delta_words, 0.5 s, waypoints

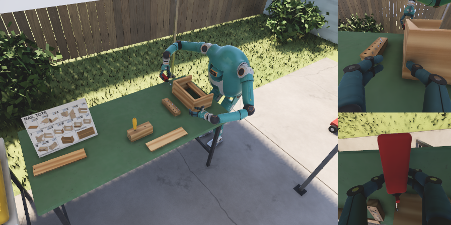R 24 1288 1870, -3 97 -24, 84 15 52, 35, tips 0 -24 144, 12 28 147, -12 28 147. L 269 1285 1424, -62 26 74, 77 4 64, 49, tips 0 34 145, 12 -33 146, -12 -33 146. Base. Camera 1359, 3 68 73, 100 -5 0

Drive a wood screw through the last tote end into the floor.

R right 6 up 2 near 10 tipnear 1 ccw 1 tipright 1 close 15t500539478i500466486m500465485 L left 6 away 9 ccw 1 open 6t500505502i500499500m500500500 B500500500
